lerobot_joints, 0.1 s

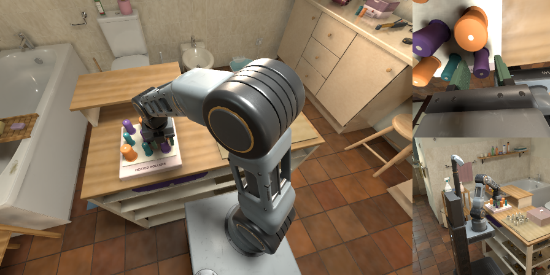R joints -36 14 114 0 53 34, 383 235 98, 0 0 -100, 4 -100 0, 49. Torso joints 443. Base. Camera 11 152 620, 56 -12 -82, -20 -98 0
{"j1.pos": -35.9, "j2.pos": 13.8, "j3.pos": 113.7, "j4.pos": 0.3, "j5.pos": 52.6, "j6.pos": 33.7, "grip.pos": 53, "t1.pos": 442.8, "forward.pos": 0.0, "left.pos": 0.0, "turn_left.pos": 0.0}

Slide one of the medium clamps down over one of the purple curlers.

{"j1.pos": -35.1, "j2.pos": 9.9, "j3.pos": 111.5, "j4.pos": 0.3, "j5.pos": 58.6, "j6.pos": 33.0, "grip.pos": 53, "t1.pos": 442.9, "forward.pos": 0.1, "left.pos": 0.0, "turn_left.pos": 0.0}
